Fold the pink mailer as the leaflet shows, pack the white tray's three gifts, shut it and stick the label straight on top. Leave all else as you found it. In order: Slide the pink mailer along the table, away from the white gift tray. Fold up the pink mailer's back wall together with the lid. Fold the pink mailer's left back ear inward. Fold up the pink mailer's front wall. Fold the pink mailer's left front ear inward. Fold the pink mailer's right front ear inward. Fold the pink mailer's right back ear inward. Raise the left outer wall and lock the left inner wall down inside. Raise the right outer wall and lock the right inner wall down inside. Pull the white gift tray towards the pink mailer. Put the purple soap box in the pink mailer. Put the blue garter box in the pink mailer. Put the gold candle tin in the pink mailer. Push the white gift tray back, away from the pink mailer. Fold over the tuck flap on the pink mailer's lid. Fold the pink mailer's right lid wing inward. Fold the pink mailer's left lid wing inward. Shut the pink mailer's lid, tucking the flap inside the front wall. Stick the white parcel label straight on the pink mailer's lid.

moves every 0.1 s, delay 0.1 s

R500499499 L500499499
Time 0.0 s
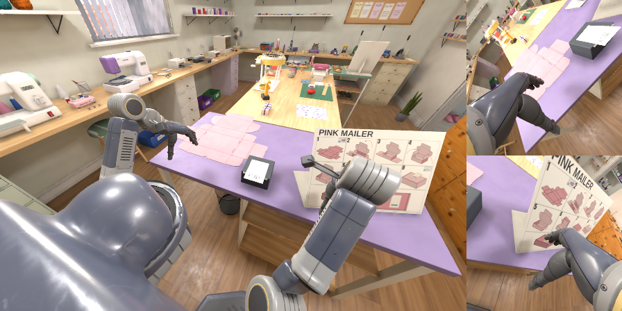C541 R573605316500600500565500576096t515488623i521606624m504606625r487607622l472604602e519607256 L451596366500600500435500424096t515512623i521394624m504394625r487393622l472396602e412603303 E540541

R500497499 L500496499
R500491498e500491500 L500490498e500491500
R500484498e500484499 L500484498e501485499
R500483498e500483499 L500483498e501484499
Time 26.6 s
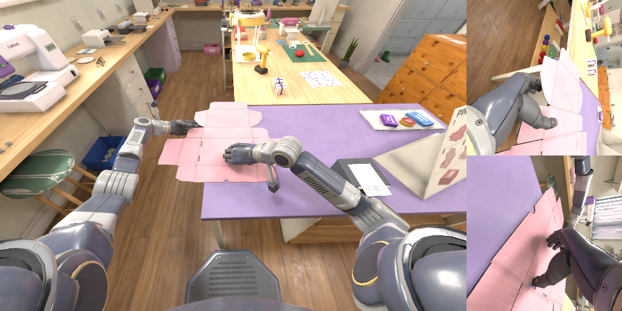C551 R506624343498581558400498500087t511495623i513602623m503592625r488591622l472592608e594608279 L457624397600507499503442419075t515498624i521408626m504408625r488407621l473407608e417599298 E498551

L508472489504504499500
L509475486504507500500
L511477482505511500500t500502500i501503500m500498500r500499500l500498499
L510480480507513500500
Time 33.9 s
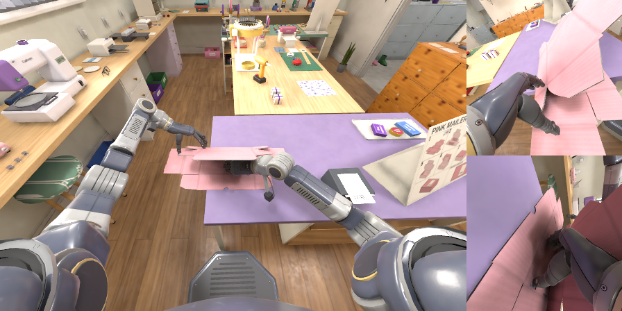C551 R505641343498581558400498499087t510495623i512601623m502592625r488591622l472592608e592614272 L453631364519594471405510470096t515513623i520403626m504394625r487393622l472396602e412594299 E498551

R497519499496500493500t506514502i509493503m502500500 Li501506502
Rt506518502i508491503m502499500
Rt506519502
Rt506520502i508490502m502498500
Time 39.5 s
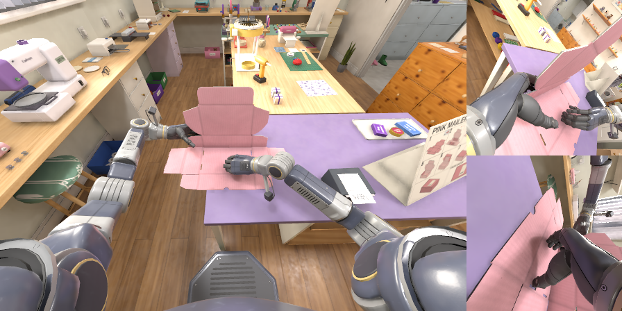C551 R505641343498581558400498499087t509494623i512600624m502591625r488591622l472592608e592614272 L462622371585524453458478412085t515500626i521402626m504399625r488399622l472399604e415601296 E498551

L501505514490491498500t500499500i500501500m500501500l500502501
L501507519488489498500t500486501i500507501m500503500r500505500l500505502
L496510519490489499500t500499500i500502500m500501500l500502501
R496518500 L489512516495490499500t500491501i500506501m500505501r500505500l500504502
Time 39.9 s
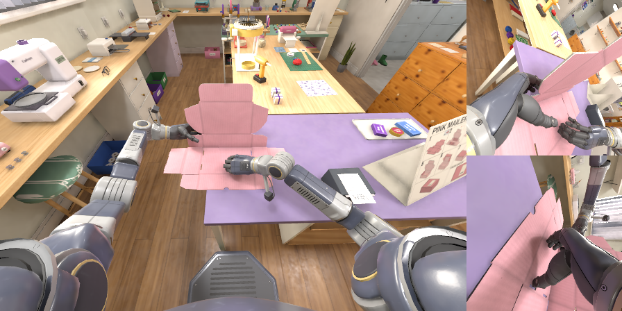C551 R505641343498581558400498499087t509494623i512600624m502591625r488591622l472592608e592614272 L463623377592515463470466411077t515496626i521406626m504402625r488403622l472403606e416602296 E498551

R492514501 L481510513500492499500t500505498i500500499m500503500r500503500l500503502
R489509503 L473507511503495500500t500502499i500502500m500505500r500504500l500505502
R488504504496501494500 L470503509504496500500i500501499m500504499r500503500l500502501
R488500505496501494500 L471502507505496500500t500498500i500503500m500505500r500503500l500502501
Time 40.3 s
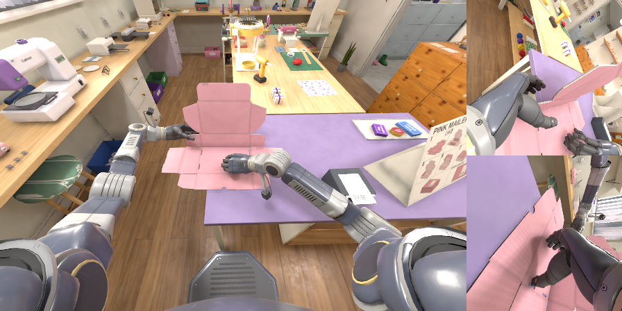C551 R503640344499582557400499499086t513496624i514602624m503591625r488591622l472592608e591614274 L454627383595514473479466408076t515498625i521408626m504407625r488408622l473408608e416599297 E498551

R491499508494501495500 L474502506507493501500t500489500i500505500m500502500
R496500512490501496500t501509501m500501500r500504500l500504498 L477502505508491502500t500499500i500501500m500502501
R500502516487502497500t500491499i502496500m500504500 L480503504509488503500t500493500i500505500m500504500
R502502519486503498500i502496500 L483503504509486503500t500504500i500499500m500501500e491526473
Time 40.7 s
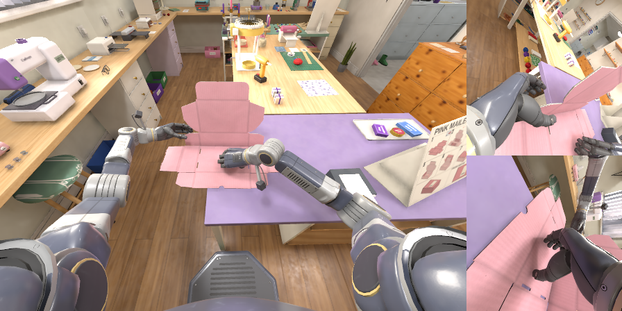C551 R500638347501589547400501500069t515510625i520596626m504591625r488593622l472593607e588610283 L444628386597518486491476403067t515493625i521412626m504410626r488410622l472408608e414598296 E498551

R503503514490502498500i502496500 L489502502506490501500
hold
Ri501496500 L501499499
R502503500i501495500
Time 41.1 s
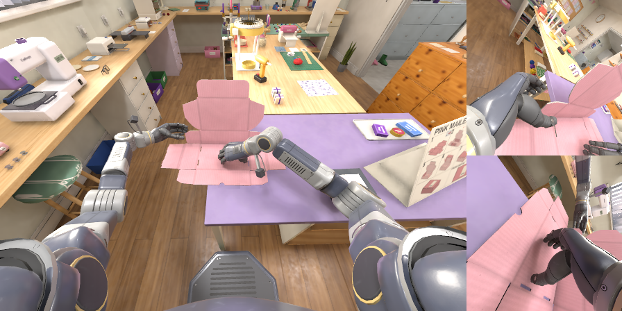C551 R500638351502593536400501501081t515500624i521597625m504594625r488594622l472596606e586605290 L440629387598521499502483401070t515496625i521411626m504411625r488410622l472408608e412606288 E498551

Ri500494501
R501500499500500500500 L501499499
Ri500493501 L501499499
Ri500495501
hold
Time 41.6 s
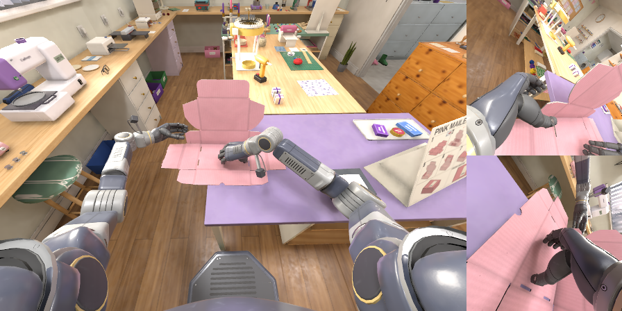C551 R500638351501593536400501501079t515500624i521593625m504594625r488594622l472596606e586606289 L440629387598520499502483402070t515496625i521411626m504411625r488410622l472408608e412606288 E498551

hold
R502495499502501500500i500498501 L502498498
R504491501503503501500 L502497498501500501500
R504493508496503501500i500502500 L495499499505494503500
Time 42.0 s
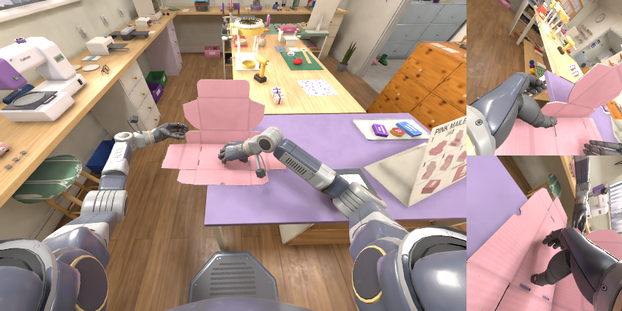C551 R501637351502593537400501503078t515500624i521591626m504594625r488594622l472596606e586606289 L440628387598521499502483401070t515496625i521411626m504411625r488410622l472408608e412606287 E498551

R503497514489502501500i500503499 L488502502508488503500
R501499517487502501500i500503499 L486503505509486502500
R501501515487502501500 L488503507508487502500
R501505511490501501500i500501500 L493503511506489502500
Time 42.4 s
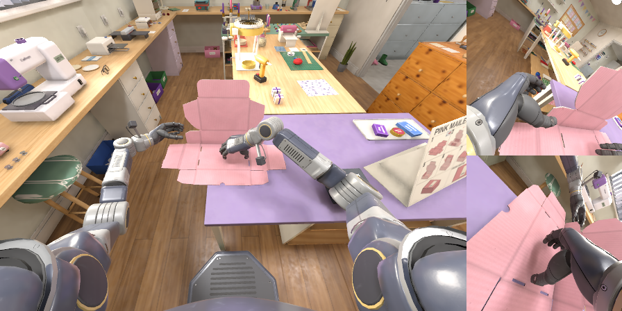C551 R502636356501597523400500506079t515500624i521593625m504594625r488594622l472596606e584602294 L435630390596524517519494402070t515496625i521411626m504411625r488410622l472408608e412612281 E498551

R501508507494501501500 L498503515504491502500
R501512503497501500500 L505502519503492501500
R501513500 L508501520501494500500
R501512499 L506501512500497500500
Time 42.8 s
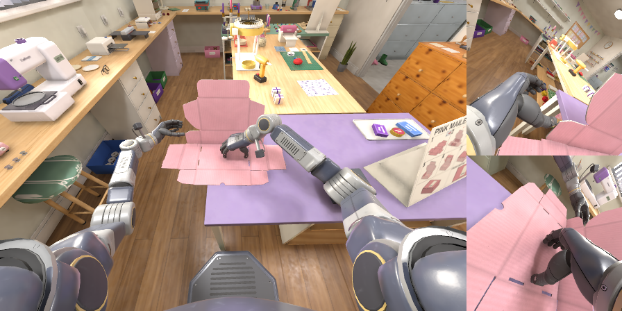C551 R502639359500599514400499507080t515500624i521593625m504594625r488594622l472596606e580600298 L435631398592524531532500405070t515496625i521411626m504411625r488410622l472408608e416614282 E498551

Ri500501500 L502501505
hold
Rt501500501i500502500
hold
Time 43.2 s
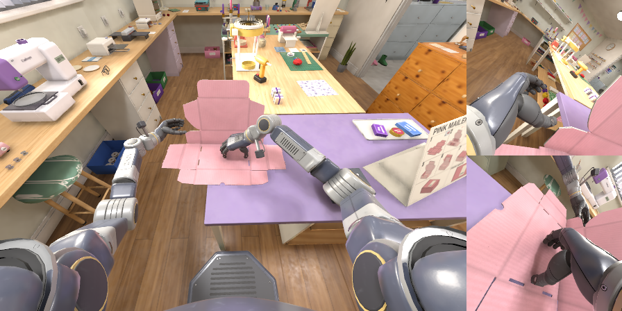C551 R501639360499599514400498508080t514499624i521593625m504594625r488594622l472596606e580601298 L435631401591524533533500406070t515496625i521411626m504411625r488410622l472408608e417613285 E498551

hold
hold
Rt501501500i501504500
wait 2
R506512494 L502500500
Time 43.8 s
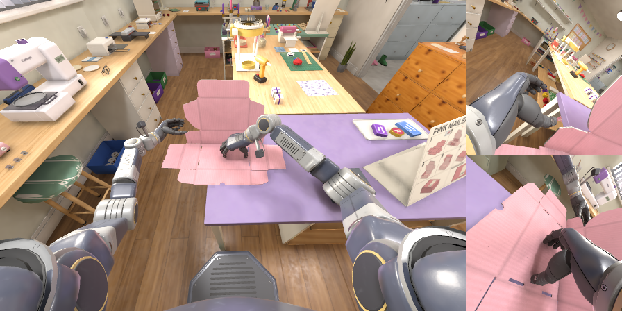C551 R501639360500599514400498508080t515499625i521593626m504594625r488594622l472596606e579600298 L435631401591524533533500406070t515496625i521411626m504411625r488410622l472408608e417613285 E498551

R510512489500499499500i500504499 L503500500
R512512487499498499500e510505490 L504499499500501500500
R514511486499498499500t507496500i501499500 L505499498
R515511485499498500500t510493500i502497501 L505499497
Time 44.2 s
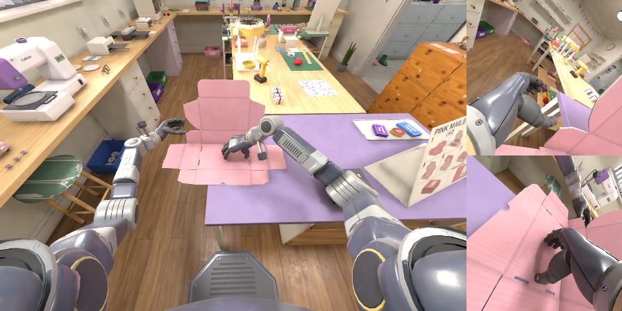C551 R504639357500599515400499506077t508505624i520599624m504595625r488594622l472596606e583601296 L437631400592524532533500406070t515496625i521411626m504411625r488410622l472408608e418613284 E498551

R514510485t512493500i502494501 L505499497500501500500
R510510489t513492500i502494501
Rt514492500i502493501m500499500
Rt515493500i502493501
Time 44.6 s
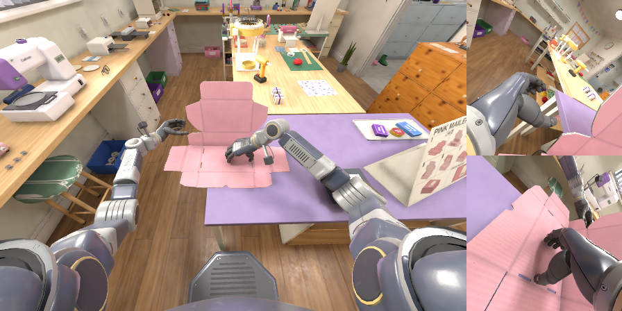C551 R508639353500599516400499504080t509502624i521598624m504595625r488594622l472596606e586603292 L438631400592524531532500405070t515496625i521411626m504411625r488410622l472408608e418613284 E498551

Rt515493500i502493502
Rt516493500i501493502
R504511497499500499500t515494499i501493501
Rt515494499
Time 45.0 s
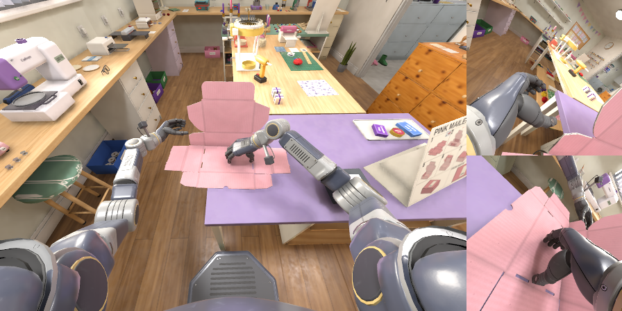C551 R508639352499599515400499504080t512500624i522596625m504594625r488594622l472596606e586603292 L438631400592524531532500405070t515496625i521411626m504411625r488410622l472408608e418613284 E498551

Rt515494499i500493501
hold
L502499499
Rt513496499i499494501
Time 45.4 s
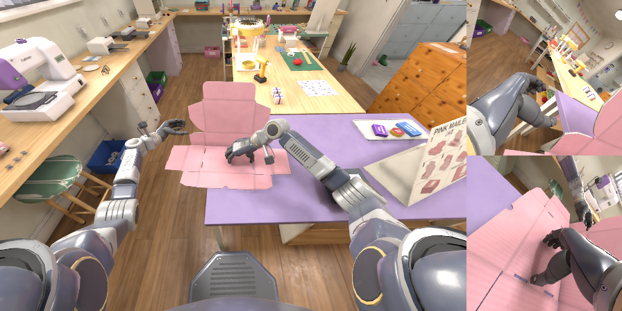C551 R507639352499599515400498503082t515498624i522595625m504594625r488594622l472596606e586603292 L438631400592524531532500405070t515496625i521411626m504411625r488410622l472408608e418613284 E498551

Rt513497499
Ri499493501
Rt513497500
Rt513498500
L501500499 B500501499
R505512497499501499500 L500500497500499500500 B500503496
R504512497499500499500 L498499495500498500500 B501507492
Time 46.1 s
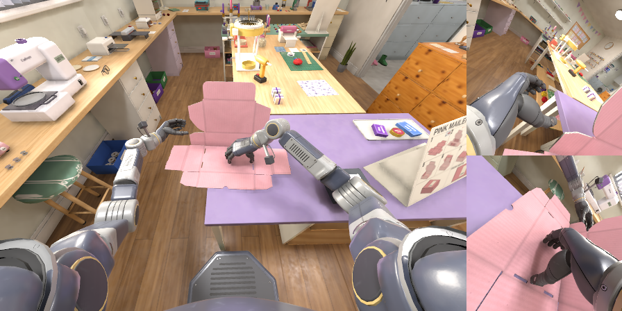C551 R507639352499599515400498503081t515498624i521595626m504594625r488594622l472596606e586603292 L438631399592524531532500405070t515496625i521411626m504411625r488410622l472408608e418613284 E498551

R504512497499499499500t513498500 L496499493500497500500 B502510488
R503512498499498499500 L495500492500497500500 B502512486
R503512498499498499500 L496500492500497500500 B501512485
R504512498499499499500 L497500493 B501512486
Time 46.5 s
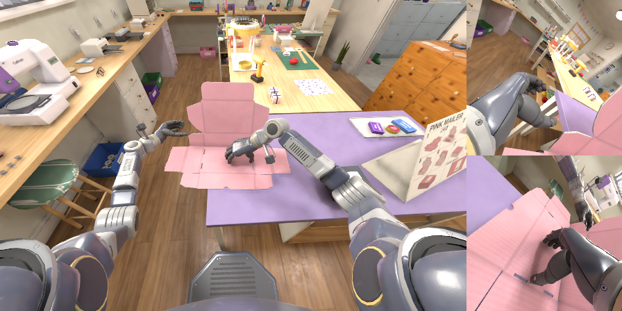C551 R507639352498599515400499499081t516498624i521594626m504594625r488594622l472596606e585602293 L436631397591524535536500407070t515496625i521411626m504411625r488410622l472408608e418617280 E498551

R505512498499499499500t511499499i499493500 L498499493500498500500 B501510488
L498499495 B501508491
R505512498 L500499497500499501500 B501504495
Rt511500500
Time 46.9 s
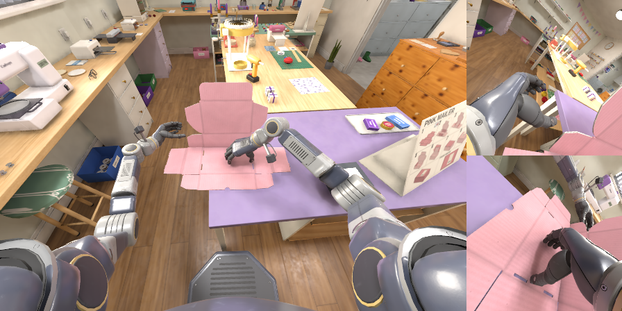C551 R507639352498599515400499495081t516498624i521595625m504594625r488594622l472596606e585602294 L434631394590524538539500408070t515496625i521411626m504411625r488410622l472408608e418619276 E498551

hold
Ri499493501
Rt510499500
hold
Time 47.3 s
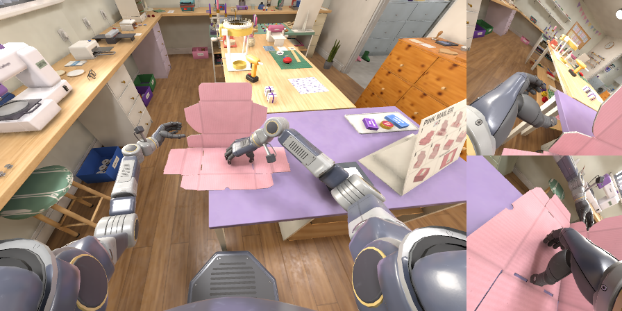C551 R507639352498599515400499496080t516499624i521594625m504594625r488594622l472596606e585602294 L434631394589525538539500408070t515496625i521411626m504411625r488410622l472408608e418619275 E498551

Ri500494501
Rt509499500 L501500500
hold
Rt509498501i501496501
R503512497t508498501
R502503499500500500500i501497501
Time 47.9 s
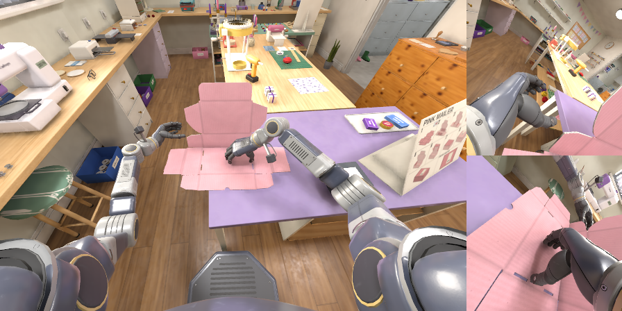C551 R507639352498599515400499496078t516500624i520592625m504594625r488594622l472596606e585602294 L434631394589524538539500408070t515496625i521411626m504411625r488410622l472408608e418619275 E498551

R503509498499500500500 L500500500
R503512497t505498499i501499500
Rt503499499
Rt503499499i501501500
